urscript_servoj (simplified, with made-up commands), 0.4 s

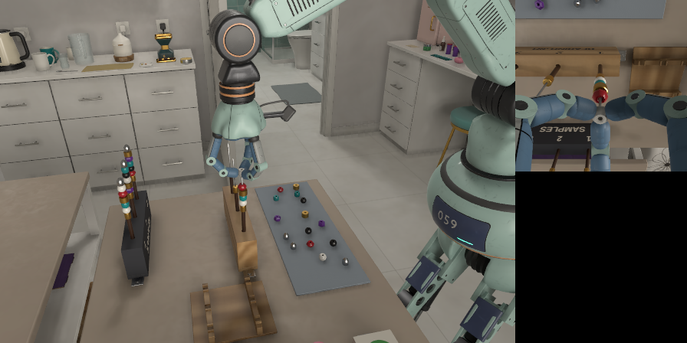R joints 14 29 78 2 64 -58, 543 -132 199, 0 0 -100, 73 69 0, 10, tips 0 -14 132, 11 6 131, -11 6 132. Torso joints 254. Base. Camera 816 456 562, -41 -78 -48, -88 48 -3
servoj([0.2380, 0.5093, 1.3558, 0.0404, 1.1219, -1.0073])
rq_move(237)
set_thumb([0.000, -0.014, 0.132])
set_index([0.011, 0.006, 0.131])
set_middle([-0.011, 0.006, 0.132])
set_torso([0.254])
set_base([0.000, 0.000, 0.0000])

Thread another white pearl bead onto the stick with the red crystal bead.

servoj([0.2387, 0.5194, 1.3611, 0.0409, 1.1068, -1.0088])
rq_move(255)
set_thumb([0.000, -0.010, 0.130])
set_index([0.005, 0.003, 0.128])
set_middle([-0.005, 0.003, 0.128])
